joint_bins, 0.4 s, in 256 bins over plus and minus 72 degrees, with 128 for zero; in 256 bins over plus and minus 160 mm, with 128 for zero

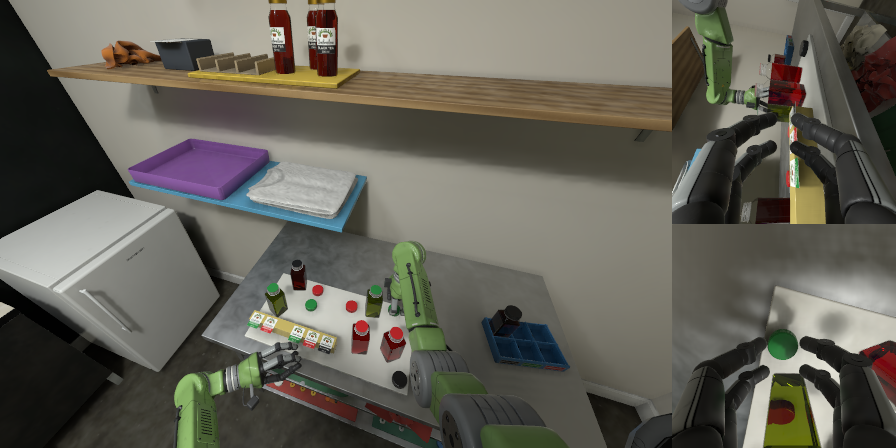R joints 3 32 -3 71 44 -125 -134, 591 -225 60, -1 0 -100, -100 8 1, 36, tips 18 -26 147, 18 26 147, -18 26 146, -18 -26 146. L joints 30 -24 43 49 122 -121 -65, 414 107 87, 33 -94 -10, -14 5 -99, 15, tips 19 15 147, 18 -16 147, -18 -16 147, -18 15 147. Torso joints 777. Base. Camera 119 -3 833, 76 -2 -65, -3 -100 0

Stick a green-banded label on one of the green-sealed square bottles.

128 128 128 127 127 129 127 79 128 126 128 128 130 128 128 130 128 128 126 128 128 129 128 128 128 128 128 29 128 128 128 128 128 128 128 128 128 128 128 128 128 128 128 128
